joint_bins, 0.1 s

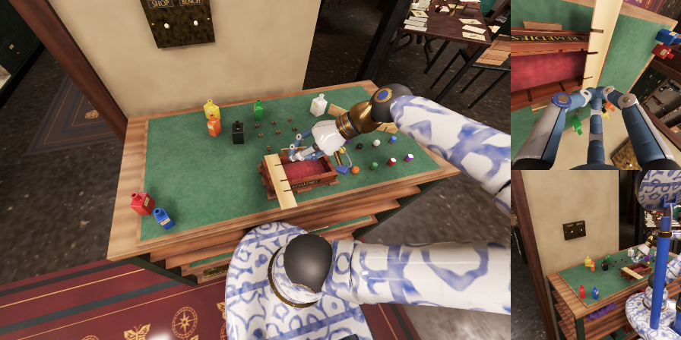R joints -53 -47 -69 127 -4 64 -76, 331 -67 132, 26 59 -77, 31 70 64, 0, tips 0 -7 147, 6 3 147, -5 3 147. Torso joints 439. Base. Head -15 55. Camera 9 133 577, 55 -15 -82, -26 -97 0

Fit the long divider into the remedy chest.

129 128 129 129 128 128 128 0 128 128 128 128 128 128 128 128 128 128 128 128 128 128 128
